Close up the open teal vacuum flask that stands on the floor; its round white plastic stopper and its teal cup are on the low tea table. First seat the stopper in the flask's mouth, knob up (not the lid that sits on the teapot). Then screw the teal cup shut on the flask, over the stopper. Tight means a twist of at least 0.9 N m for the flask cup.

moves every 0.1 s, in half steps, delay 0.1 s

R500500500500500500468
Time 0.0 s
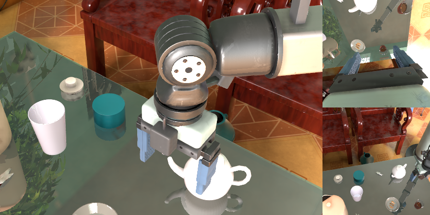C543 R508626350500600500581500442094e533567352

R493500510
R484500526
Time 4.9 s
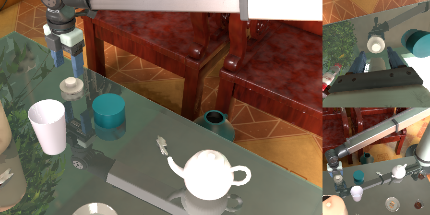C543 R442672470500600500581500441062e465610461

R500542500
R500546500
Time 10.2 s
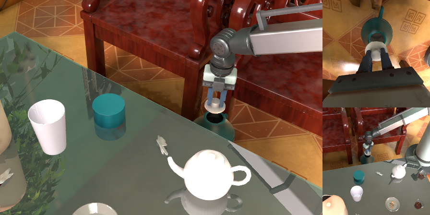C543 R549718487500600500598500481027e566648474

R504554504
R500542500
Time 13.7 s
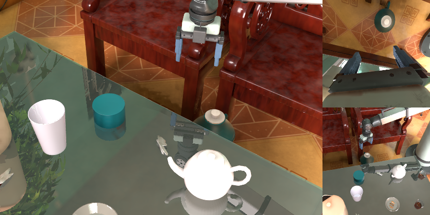C543 R527668475500600501599500483094e547603462

R404500445
R403502443
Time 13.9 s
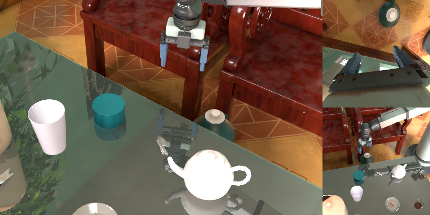C543 R517667470500600501599500484094e538604457

R404502445499498501500
R407500448
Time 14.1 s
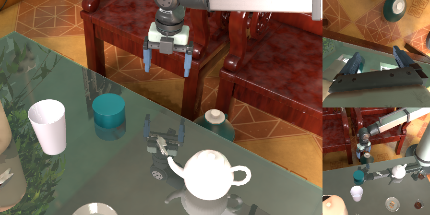C543 R506668463500600501599500484094e527604452

R404500445
R404500445
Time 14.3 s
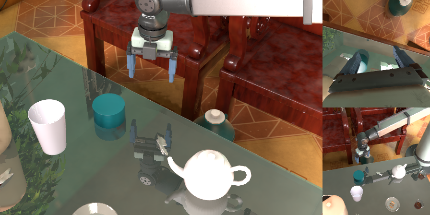C543 R496668457500600500599500485094e518604447

R407502448
R414504452500498500500
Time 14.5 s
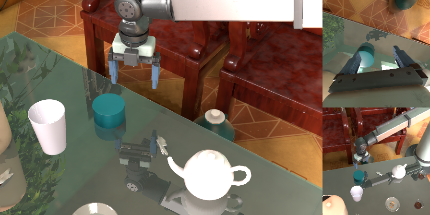C543 R485668451500600500599500485094e508604442

R440518466
R468530481
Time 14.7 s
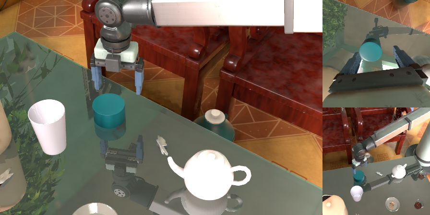C543 R475668446500600500599500485094e498605437

R489526494
R497514497
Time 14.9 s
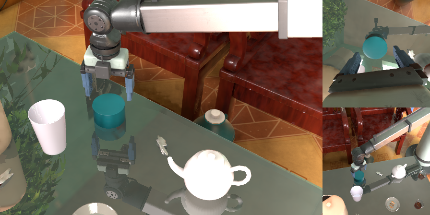C543 R471671443500600500599500486094e494608435

R500506500
hold
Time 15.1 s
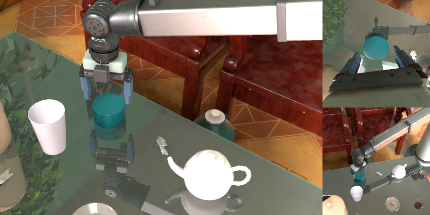C543 R471673443500600500599500486094e494609435

hold
hold
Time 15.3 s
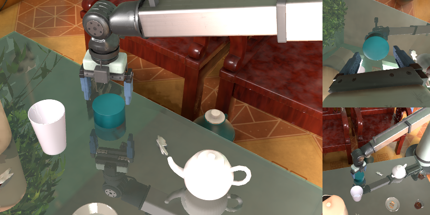C543 R471673443500600500599500486094e494610435

R500518500
R499536501
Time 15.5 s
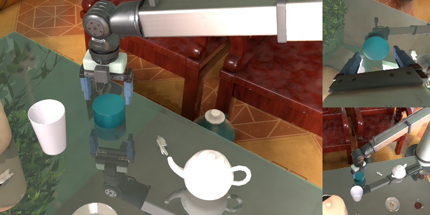C543 R471674443500600500599500486094e494610435

R499546501
R500546500
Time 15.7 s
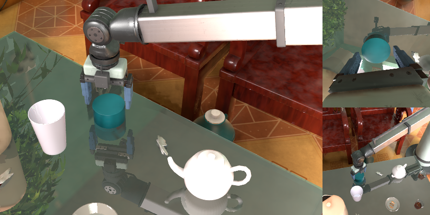C543 R471678443500600500599500486094e494613435

R500542500
R500536500
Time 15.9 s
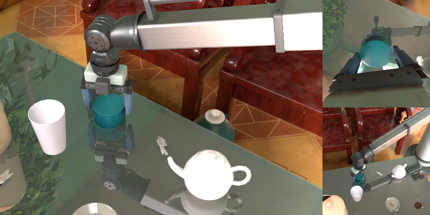C543 R471683443500600500599500486094e494618435

R500520500
hold
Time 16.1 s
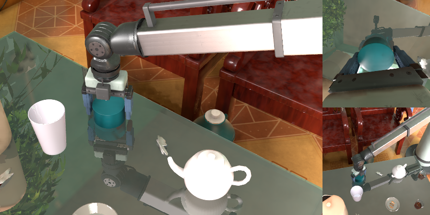C543 R471687443500600500599500486094e493622435

R500500500500500500460
R500500500500500500460
R500500500500500500460
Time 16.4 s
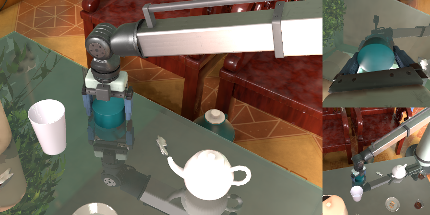C543 R471687443500600500599500486094e493622435

hold
R500500500500500500460
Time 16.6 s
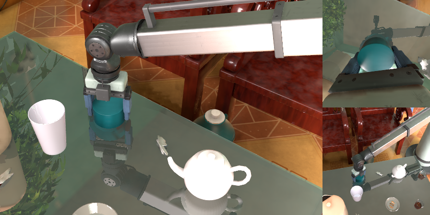C543 R471687443500600500599500486085e493622435

R500500500500500500490
R500498500500500500490
R500498500500500500490
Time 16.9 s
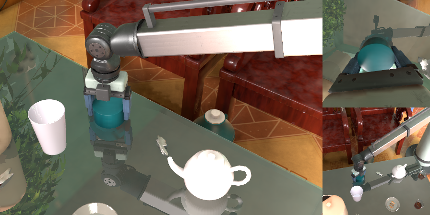C543 R471687443500600500599500486084e493622435

R500500500
hold
hold
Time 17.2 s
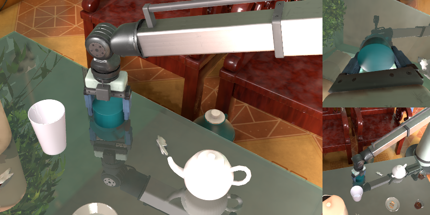C543 R471687443500600500599500486084e493622435

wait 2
R500480500
R506460503
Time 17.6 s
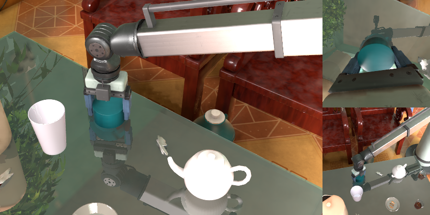C543 R471687443500600500599500486084e493622435

R528446515
R553440530
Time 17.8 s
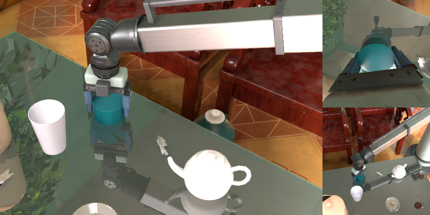C543 R471683443500600500599500486084e494618436

R576448543
R588466549500498500500
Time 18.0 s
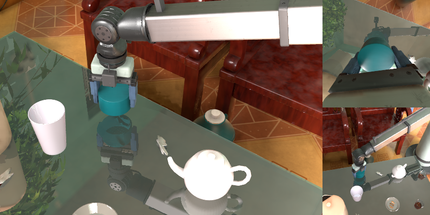C543 R477676447500600500599500486084e499612438

R593480552
R595486554
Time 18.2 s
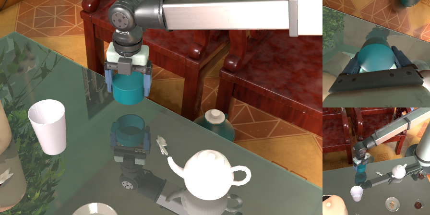C543 R486672452500600500599500486084e509608443

R596492555
R599496555500498500500
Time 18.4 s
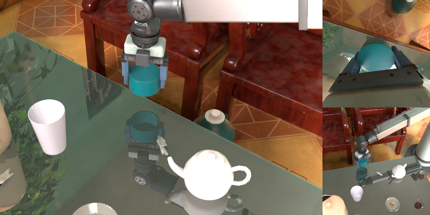C543 R496671458500600500599500487084e519607448

R595500554
R593504555
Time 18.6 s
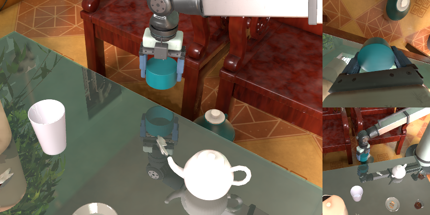C543 R507670464499600500599501487084e529606453

R596512555
R595524554501498499500
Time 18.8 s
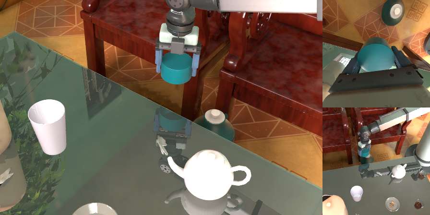C543 R517671470499600500599501488084e539606458

R590538549
R582550546
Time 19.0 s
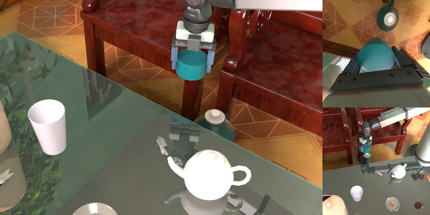C543 R528673476500600500599500488084e549608463

R575564545
R565578537500498500500
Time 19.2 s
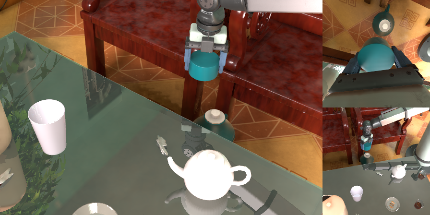C543 R537678482500600500599500488084e557613468

R550590527
R538600522
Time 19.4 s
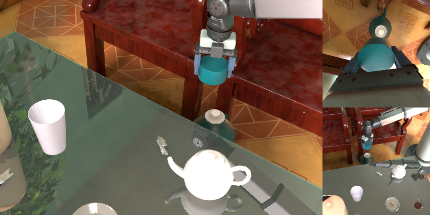C543 R544687486500600500599500489084e563620472

R524602513
R517602509
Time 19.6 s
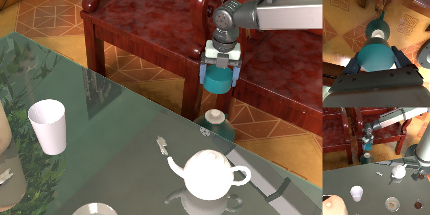C543 R549698488499600500599501489084e567630474

R507588504
R501566501500498500500
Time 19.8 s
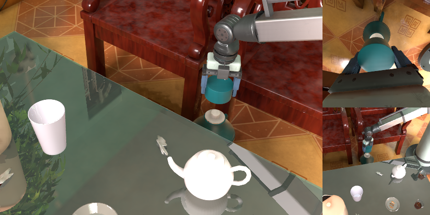C543 R551709489500600500599500489084e568641475

R500540500
R500518500
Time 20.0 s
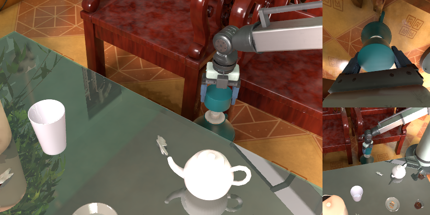C543 R551717490500600500599500490084e568648476

R501506499
hold
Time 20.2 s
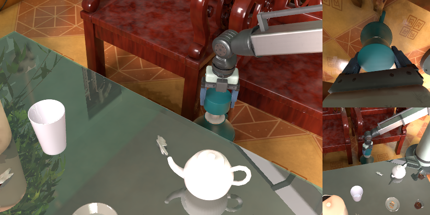C543 R551719490500600500600500490084e568650476

hold
hold
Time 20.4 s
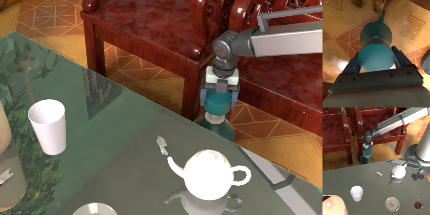C543 R551720489500600500600500490084e568650476

R500514500
R500530500
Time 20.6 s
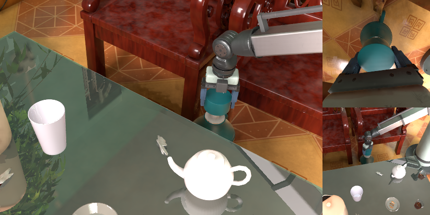C543 R551720489500600500600500490084e568650476

R500536500
R500534500
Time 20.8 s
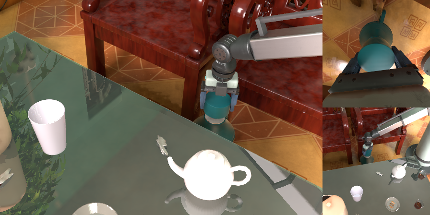C543 R551724489500600500600500490084e568653476

R500528500
R500526500
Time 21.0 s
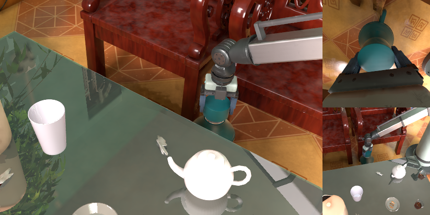C543 R551728489500600500600500490084e568656476

R500522500
R500518500
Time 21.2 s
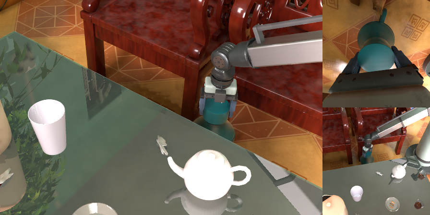C543 R551730489500600500600500490084e568659476

R500512500
hold
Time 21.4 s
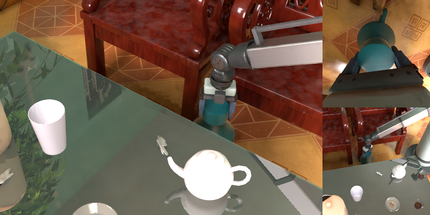C543 R551731489500600500600500490084e567660476

hold
R500510500500514500500
R500510500500530500500
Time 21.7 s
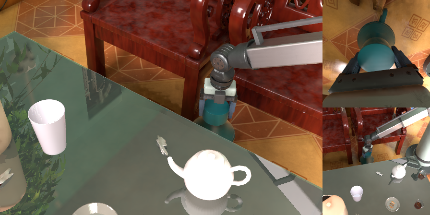C543 R551731489500600500599500489084e567660476

R500510500500544500500
R500510500500556500500
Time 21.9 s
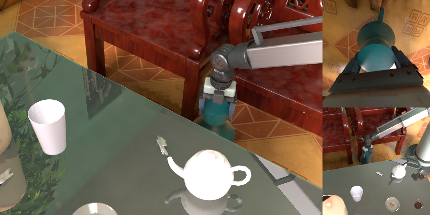C543 R551731489500600500597500476084e567660476

R500510500500576500500
R500510500500594500500
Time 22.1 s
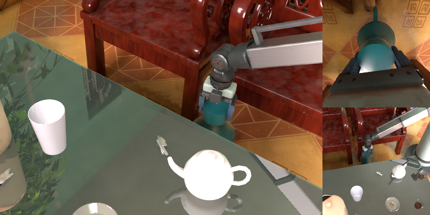C543 R551731490500600500589500455084e567660476

R500510500500604500500
R501510499500606500500
